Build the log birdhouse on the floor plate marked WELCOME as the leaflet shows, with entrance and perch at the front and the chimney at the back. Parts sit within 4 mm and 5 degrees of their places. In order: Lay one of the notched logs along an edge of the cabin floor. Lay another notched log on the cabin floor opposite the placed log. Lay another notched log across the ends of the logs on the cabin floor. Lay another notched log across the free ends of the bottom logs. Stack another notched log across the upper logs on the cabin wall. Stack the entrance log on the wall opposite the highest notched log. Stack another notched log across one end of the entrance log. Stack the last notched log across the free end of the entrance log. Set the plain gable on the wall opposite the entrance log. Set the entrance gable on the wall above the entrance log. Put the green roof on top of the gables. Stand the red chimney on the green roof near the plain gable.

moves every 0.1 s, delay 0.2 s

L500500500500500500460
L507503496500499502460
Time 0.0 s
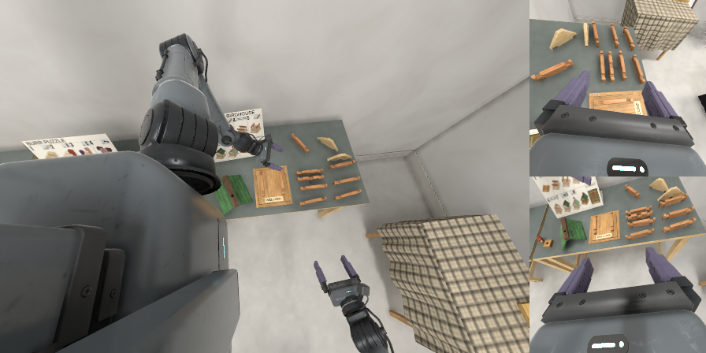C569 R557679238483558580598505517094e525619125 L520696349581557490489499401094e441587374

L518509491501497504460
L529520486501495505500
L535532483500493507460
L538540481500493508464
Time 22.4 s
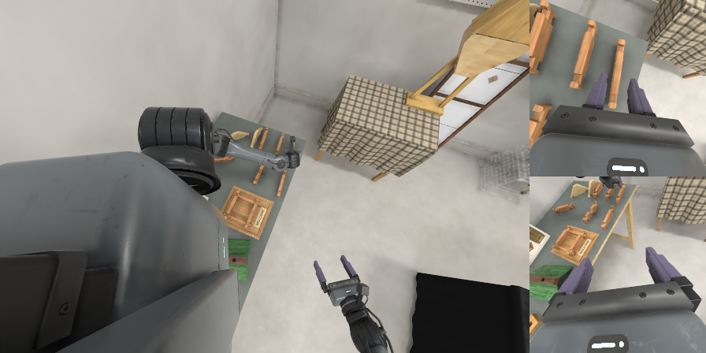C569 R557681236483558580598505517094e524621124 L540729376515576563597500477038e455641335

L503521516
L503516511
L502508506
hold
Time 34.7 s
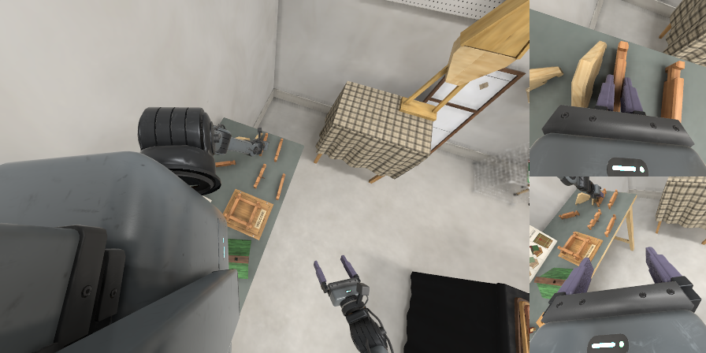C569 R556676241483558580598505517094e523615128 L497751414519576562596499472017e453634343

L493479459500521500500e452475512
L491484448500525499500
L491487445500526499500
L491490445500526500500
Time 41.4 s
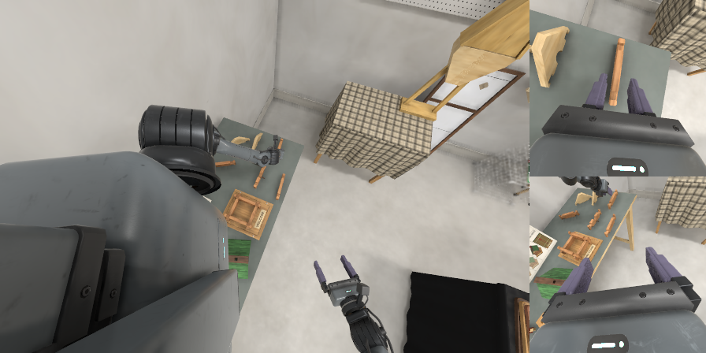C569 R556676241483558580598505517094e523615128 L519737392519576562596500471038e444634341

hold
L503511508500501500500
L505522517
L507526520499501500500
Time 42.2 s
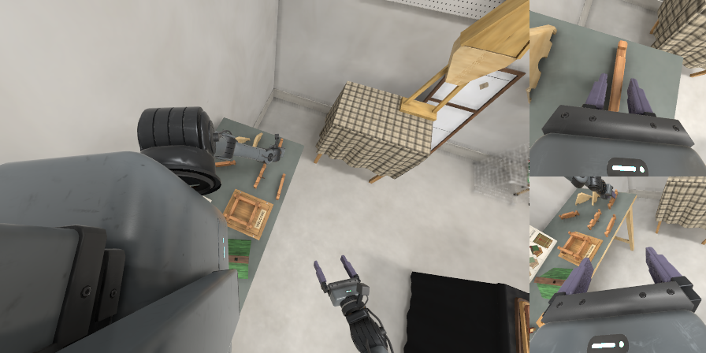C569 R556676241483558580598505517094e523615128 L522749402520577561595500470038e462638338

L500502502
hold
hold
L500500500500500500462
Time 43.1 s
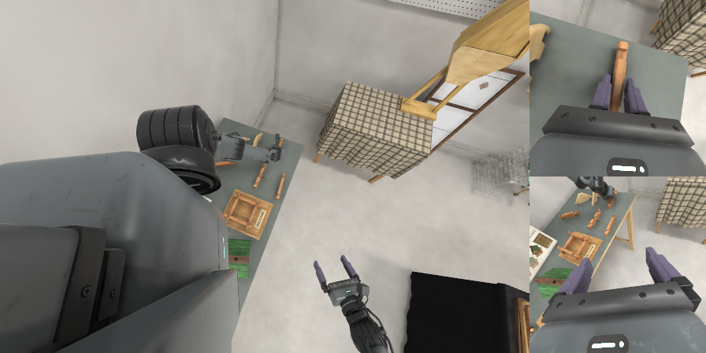C569 R556676241483558580598505517094e523615128 L522751403520577561595500470019e467638337

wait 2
L497489497
L493478491
L484473480
L477475467500501500500e445490504
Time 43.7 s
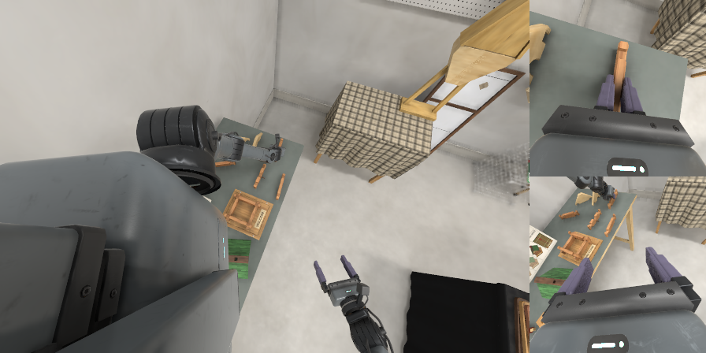C569 R556676240483558580598505517094e523615128 L521748402519577561595500470017e457637339

L471479458500502500500
L469483455
L468487454501501500500
L468490453501501500500
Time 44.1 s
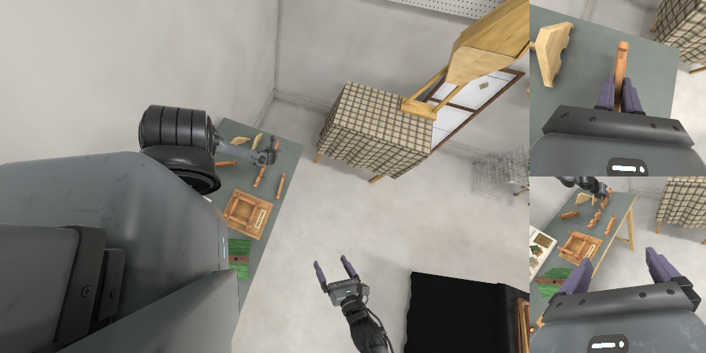C569 R556676240483558580598505517094e523615128 L512739389520577561595500468017e440633341

L467492453500501500500
L467493454500501500500e477494490
L467494453500501500500e479496486
L467496452500502500500
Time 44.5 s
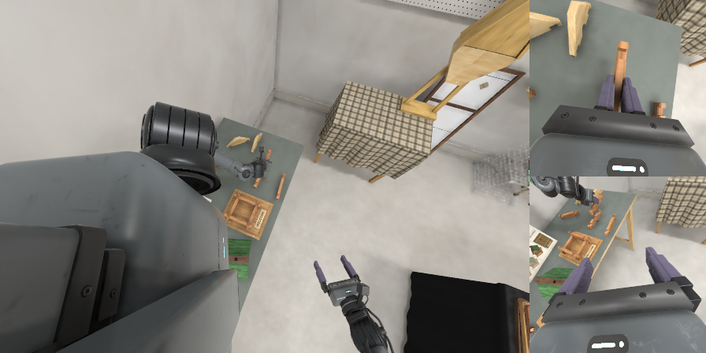C569 R556676241483558580598505517094e523615128 L496733367521577560594500467017e423627338

L466496452
L467497453501501500500
L467498452501501500500
L467498453
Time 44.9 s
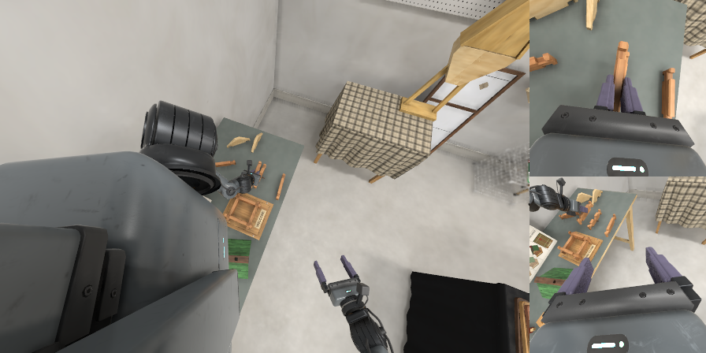C569 R556676241483558580598505517094e523615128 L481731346522577560594500465017e416627331

L467499453500501500500
L468500454500502500500
L469501456e484499465
L472503459500501500500e483498461
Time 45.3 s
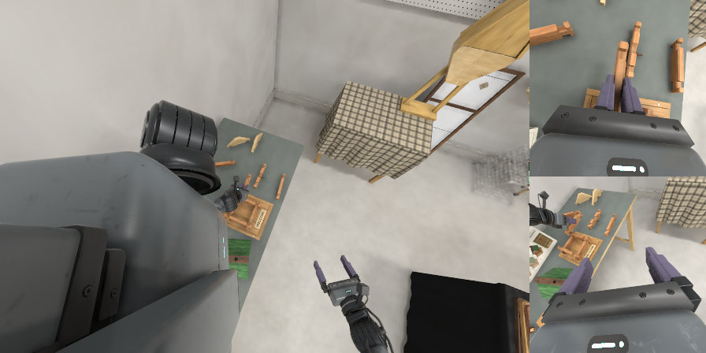C569 R556676241483558580598505517094e523615128 L469730328523577560593500463017e411627323

L478505467e490499470
L484506478
L492504490
hold
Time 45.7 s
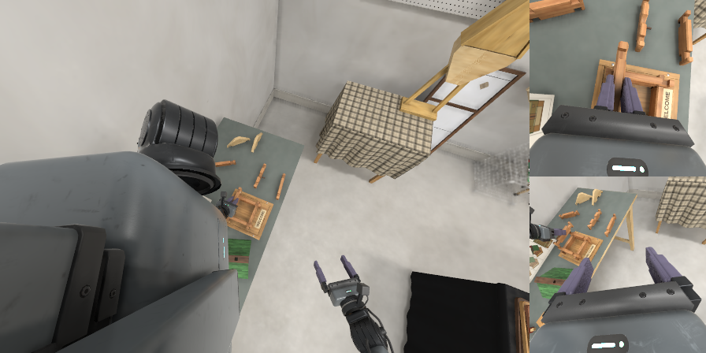C569 R556676240483558580598505517094e523615128 L456731309524577559592500462017e405627306

L500500500
hold
hold
L501502500500501500500
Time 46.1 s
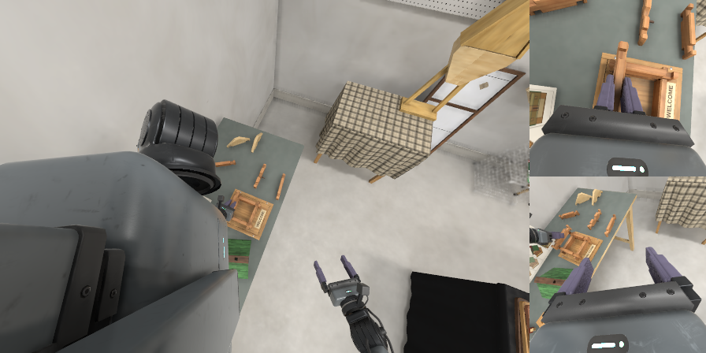C569 R556676241483558580598505517094e523615128 L454732307524577559592500462017e405627306

L501505501
L500506501
L500505500
L501505500
L501505500
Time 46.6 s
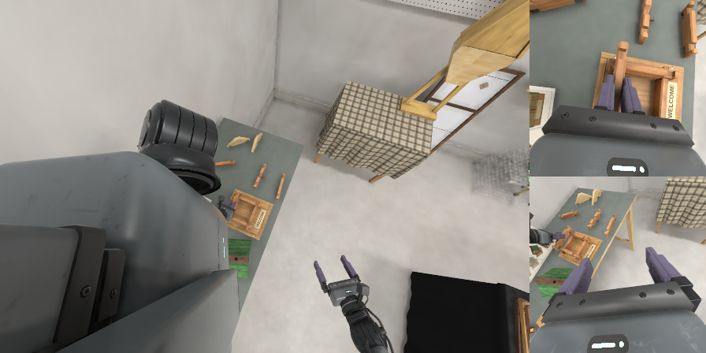C569 R556676241483558580598505517094e523615128 L454734308525577559592500461017e406628305

L500505500
L500506499
L500506499500501501500
L500505500
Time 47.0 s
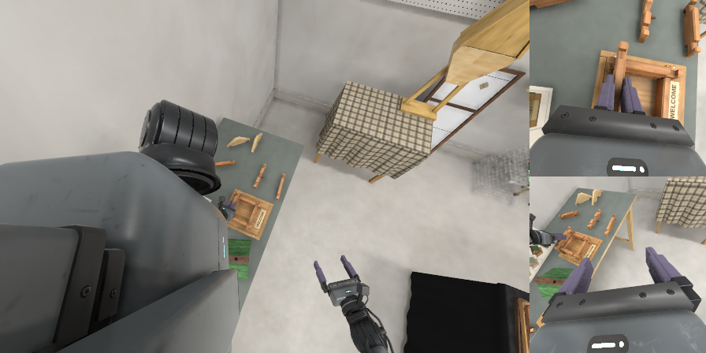C569 R556676241483558580598505517094e523615128 L455736308525577559592500461017e407629304

L500505500500500500500
L500505500
hold
hold
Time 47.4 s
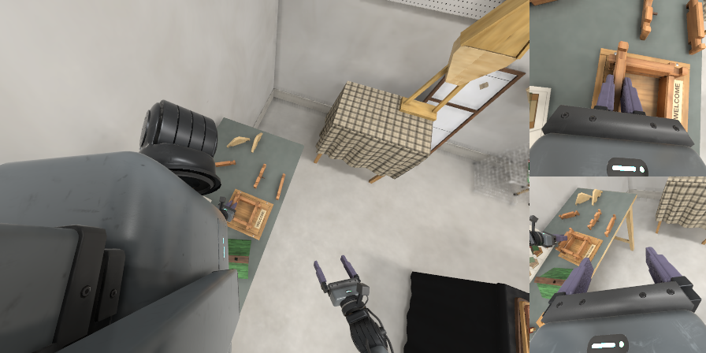C569 R556676241483558580598505517094e523615128 L455739307525577559592501460017e409630303

L500500500500500500518
hold
hold
hold
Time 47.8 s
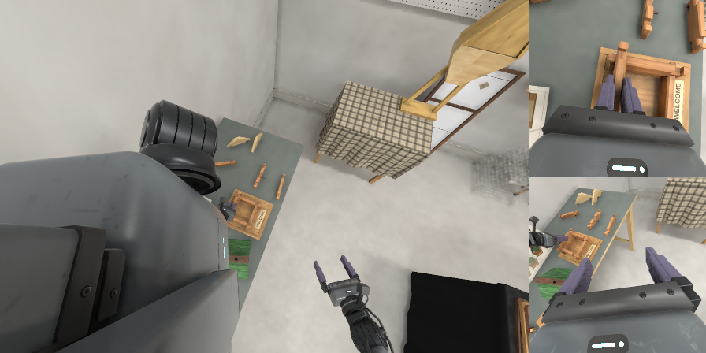C569 R556676241483558580598505517094e523615128 L455739307525577559592501460018e409630303

hold
hold
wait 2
L500486500500500500503
L502473503
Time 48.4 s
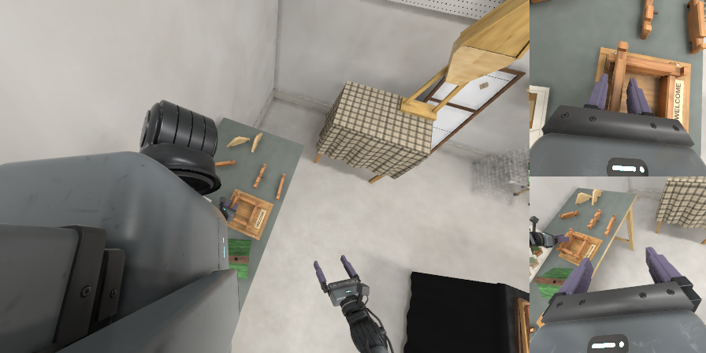C569 R556676241483558580598505517094e523615128 L455739307525577559592501460035e409630303

L511471514499500500500
L522475527498500501500
L530485537497500501500
L533497540497500501500
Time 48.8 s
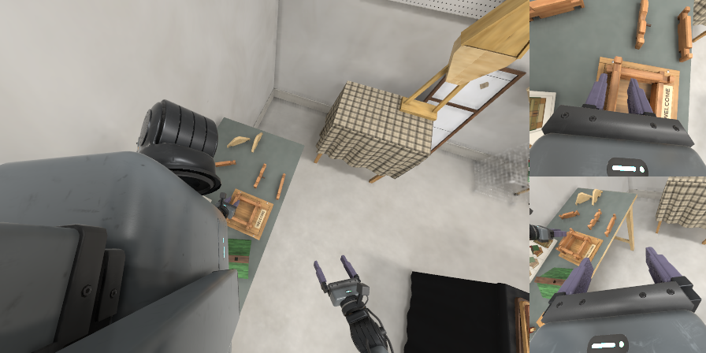C569 R556676240483558580598505517094e523615128 L458729311525577558592501460038e405626309

L534505541497500501500
L534508541497499501500
L533510542497499501500
L531512542497500501500
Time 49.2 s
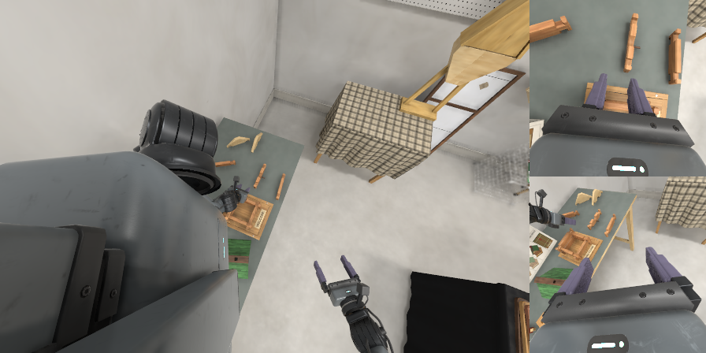C569 R556676241483558580598505517094e523615128 L474729331523581554592501461038e410625326

L528513540497500501500
L524513536497500501500
L519512528
L513509521
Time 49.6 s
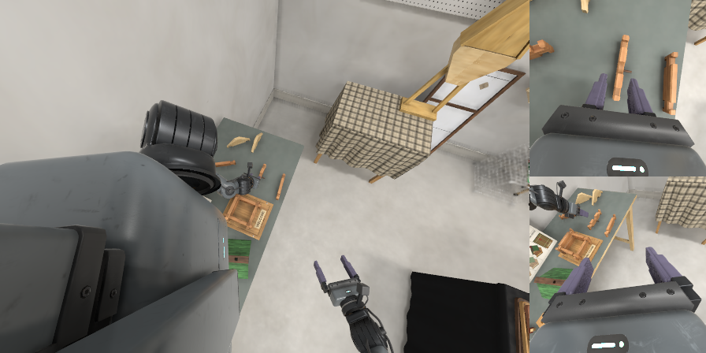C569 R556676241483558580598505517094e523615128 L487734349521583551592501461038e417625334

L505505510
L501501503
hold
hold
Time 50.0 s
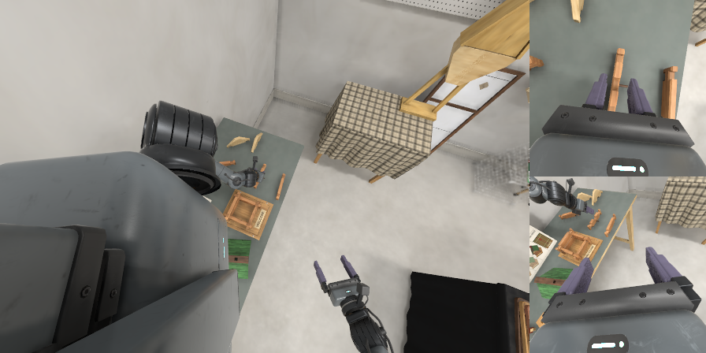C569 R556676241483558580598505517094e523615128 L490737354521584551592500461038e419626336

L503512506
L506523512499500500500
L508527514
L506526515
L505522512
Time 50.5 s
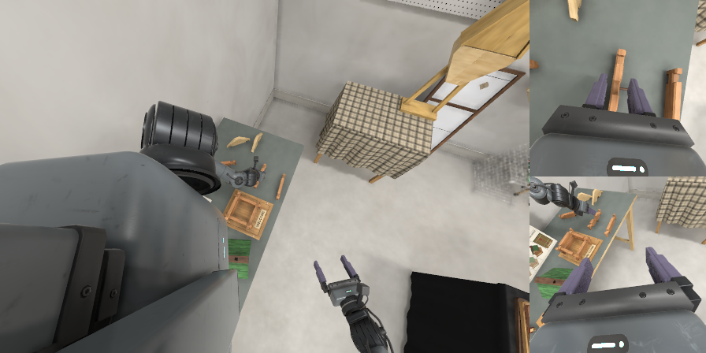C569 R556676241483558580598505517094e523615128 L492743358521584550592500461038e424630334

L503515509
L502508504
hold
L500500500
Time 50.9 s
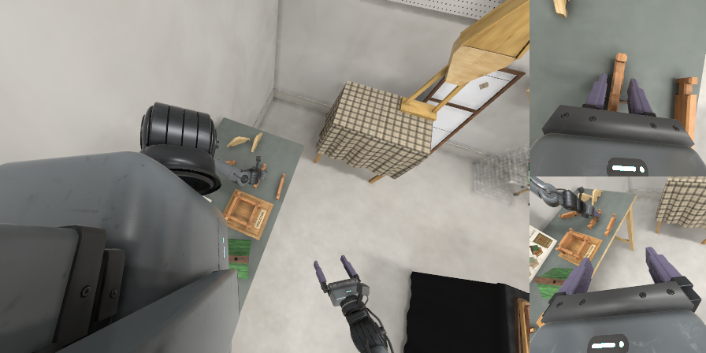C569 R556676241483558580598505517094e523615128 L494751362521584550592500461038e429633333

hold
hold
hold
L500500500500500500462
hold
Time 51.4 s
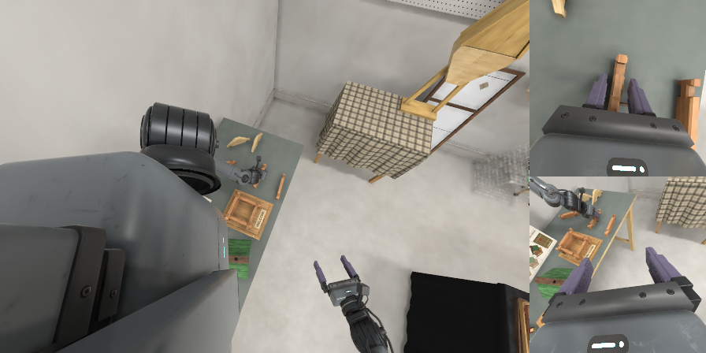C569 R556676241483558580598505517094e523615128 L494752363521584550592500461038e430634333

hold
hold
hold
hold
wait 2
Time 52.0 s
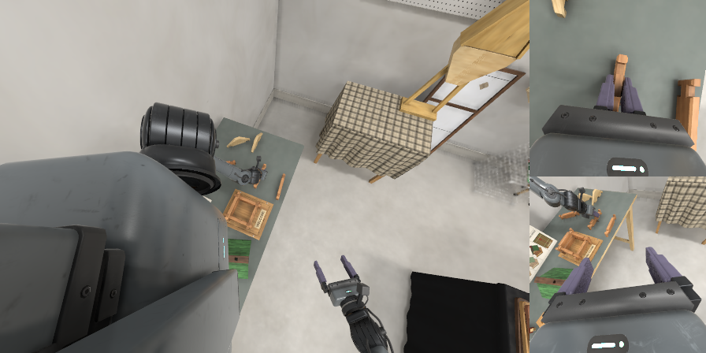C569 R556676241483558580598505517094e523615128 L494752363521584550592500461017e430634333

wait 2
L499487497
L499474493
L496466483e478485505
L496463469
L494467457
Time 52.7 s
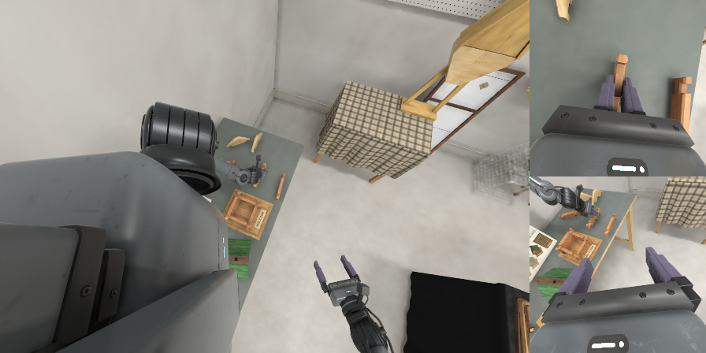C569 R556676241483558580598505517094e523615128 L494746361521584550592500461017e426631335

L493473451
L492481445
L491487443e498512476
L491492442e500516467
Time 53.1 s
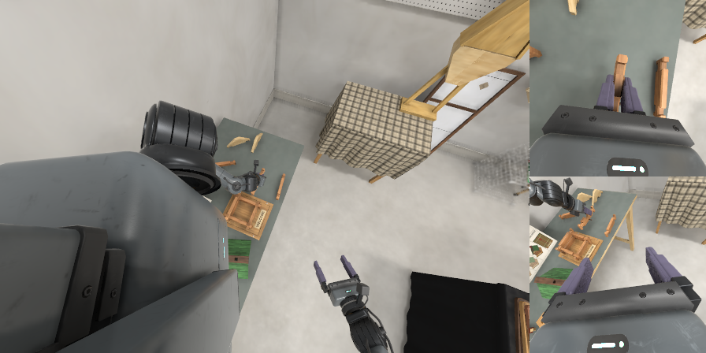C569 R556676241483558580598505517094e523615128 L491731341521584550592500461017e418627333

L491497442
L492502445
L493506451
L495511462
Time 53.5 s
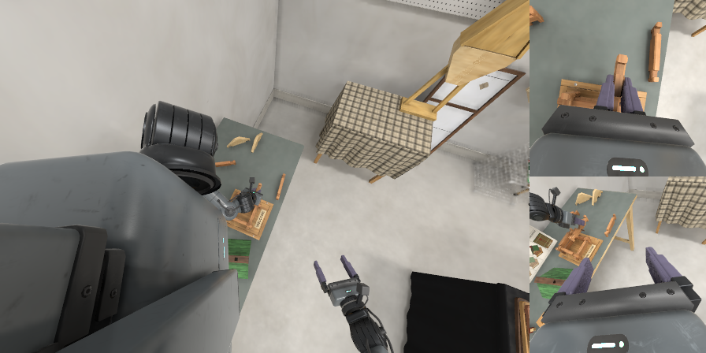C569 R556676241483558580598505517094e523615128 L487728316521584550592500461017e419634318

L497513476
L498509489
L500503497
hold
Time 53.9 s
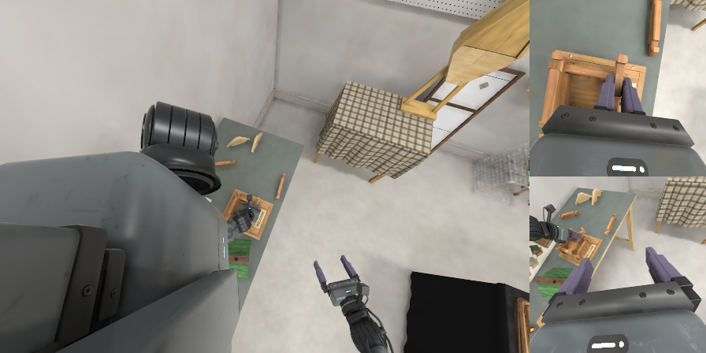C569 R556676241483558580598505517094e523615128 L485733302521584550592500461017e421637308

hold
hold
L499502501500501500500
L499505501
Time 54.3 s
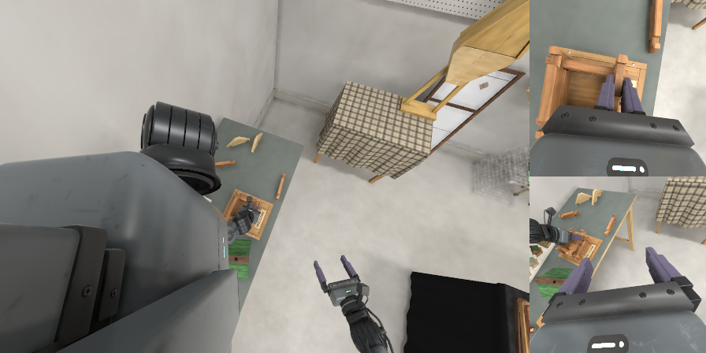C569 R556676241483558580598505517094e523615128 L485733301521584550592500461017e421637308

L500506500
L501505500
L500505500
L499505500
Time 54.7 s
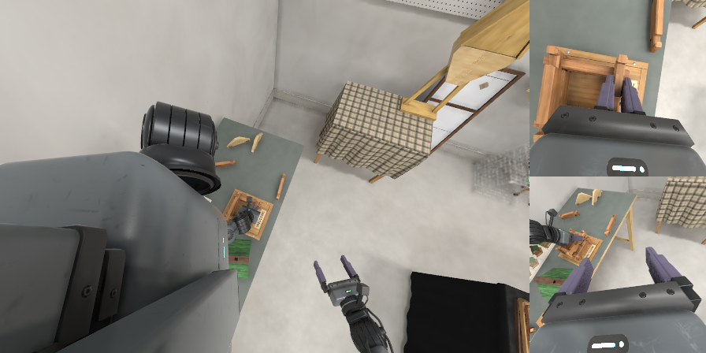C569 R556676240483558580598505517094e523615128 L485735302522584550592500460017e422638308

L500505500
L500505500
L500506500
L500506500
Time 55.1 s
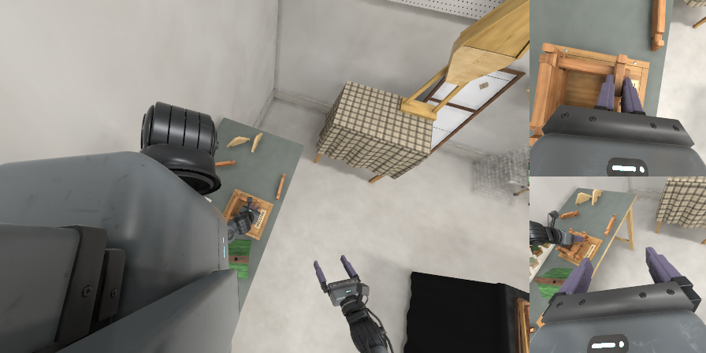C569 R556676241483558580598505517094e523615128 L485737302522584550592500460017e422638307

L500506500
L500504500
L500502500
hold
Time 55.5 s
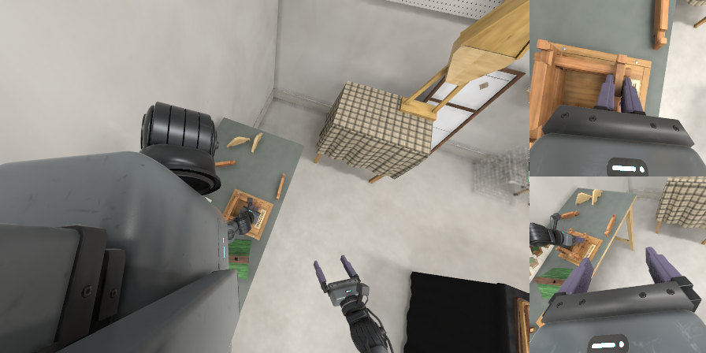C569 R556676241483558580598505517094e523615128 L485740302521584550592500460017e423639307

L500500500501500500500
hold
hold
L500500500500500500518
hold
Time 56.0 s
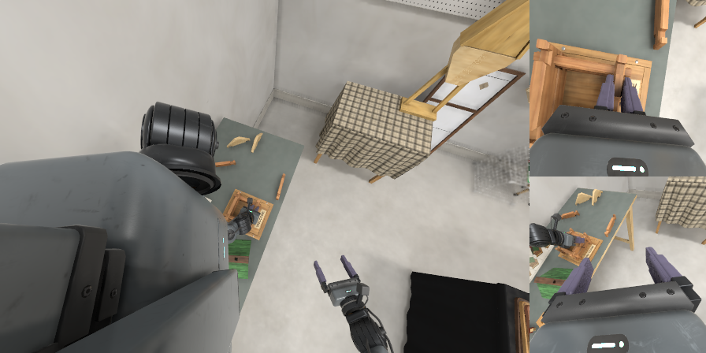C569 R556676241483558580598505517094e523615128 L485740302521584550592500460017e423639306

hold
hold
hold
hold
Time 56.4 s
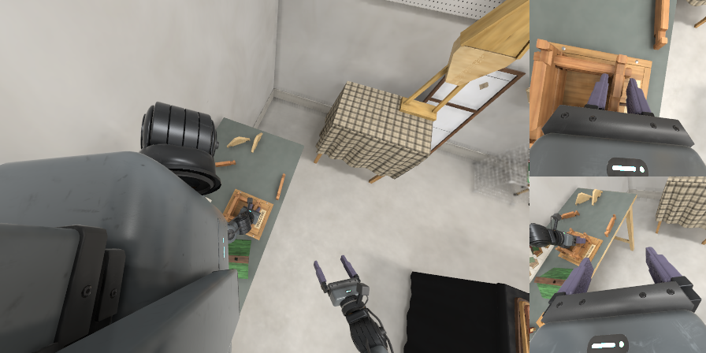C569 R556676241483558580598505517094e523615128 L485740302521584550592500460035e423639306

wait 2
L500487500
L502475501500500500503
L514473509501499500500
L528478518502497499500e504503495
L540488525503496499500e513508491
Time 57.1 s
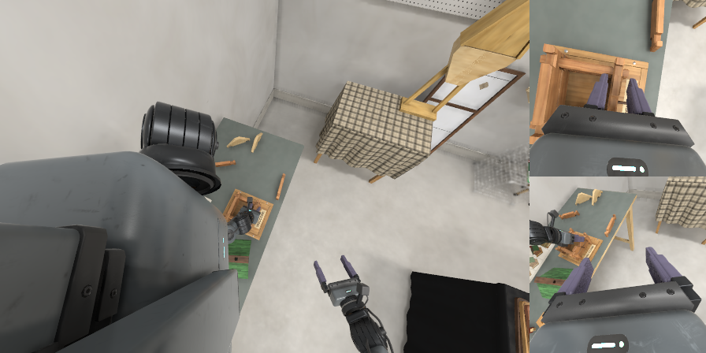C569 R556676241483558580598505517094e523615128 L485733302521584550592500461035e422638309

L541498527503496499500
L543503531503496499500
L542507531502496499500
L537511529502496499500
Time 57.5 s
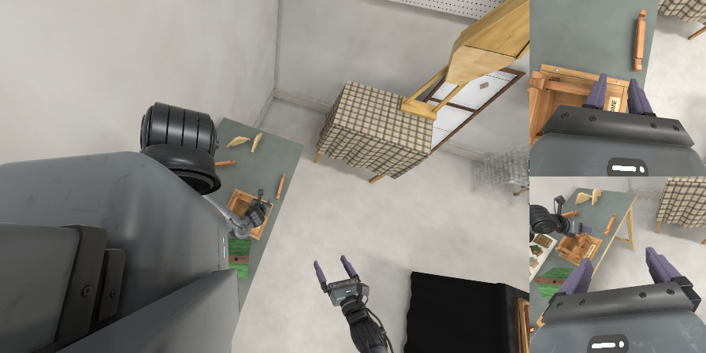C569 R556676241483558580598505517094e523615128 L503729313520581555594500466038e431642307

L530513528
L520514523501498500500
L512512518
L506507508
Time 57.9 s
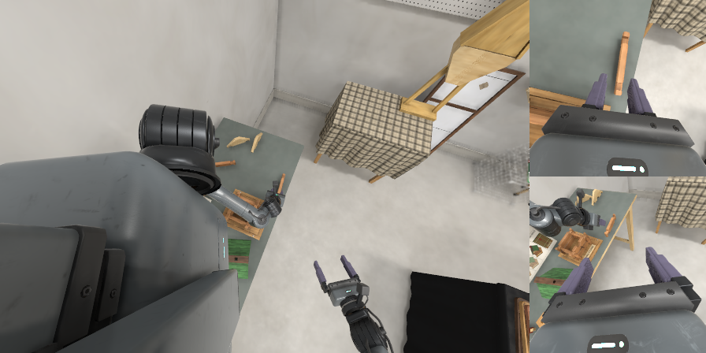C569 R556676241483558580598505517094e523615128 L518734326518580558596500470038e442645308

L501502503
hold
hold
L502511507
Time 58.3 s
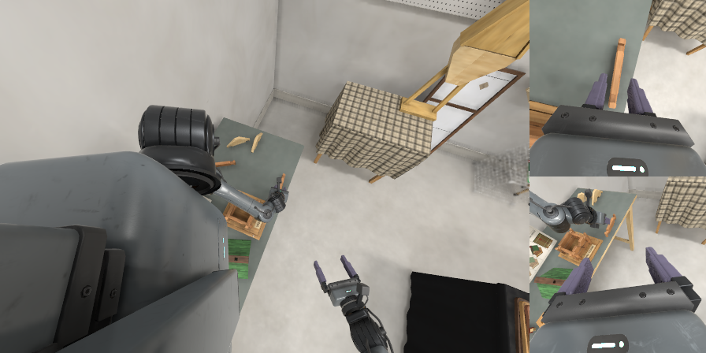C569 R556676241483558580598505517094e523615128 L520737329517580558596501471038e444645309

L504523515499501499500
L506527518
L505526517
L505521513
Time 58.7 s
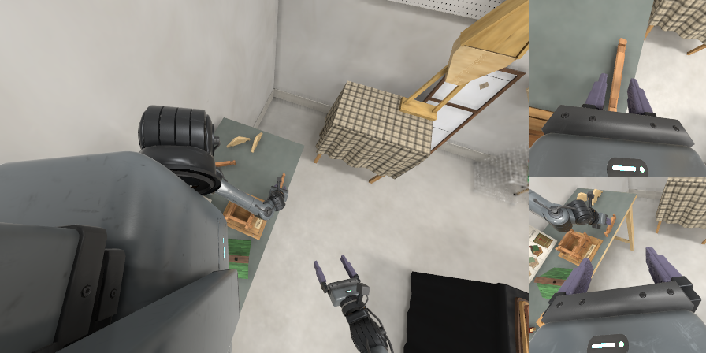C569 R556676241483558580598505517094e523615128 L521743334518580558596500471038e447646309

L503515510
L501508506
hold
L500500499
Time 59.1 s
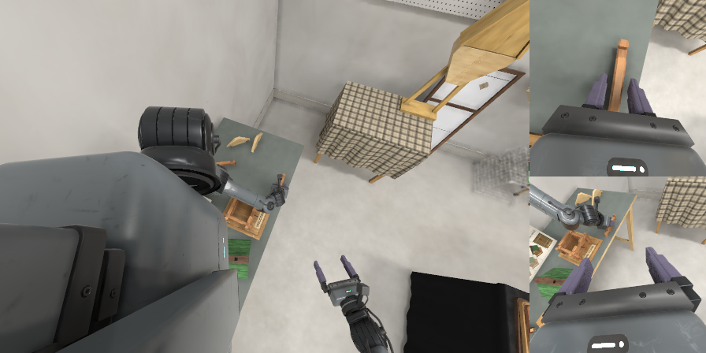C569 R556676241483558580598505517094e523615128 L523752339518580557596499471038e452647309

hold
hold
L500500500
L500500500500500500462
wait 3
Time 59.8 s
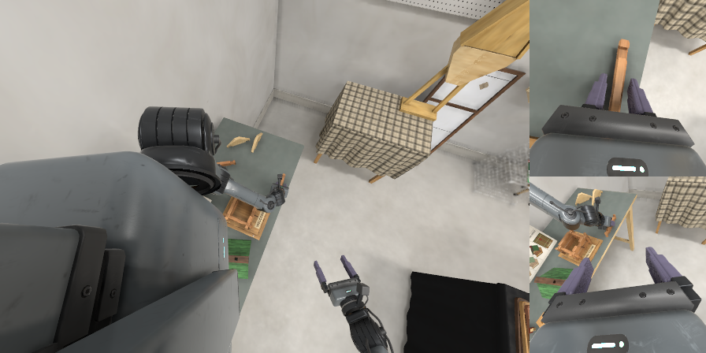C569 R556676241483558580598505517094e523615128 L523752339518580557596499471033e452647309

hold
hold
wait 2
L499488499500501500500
L496474497500503500500
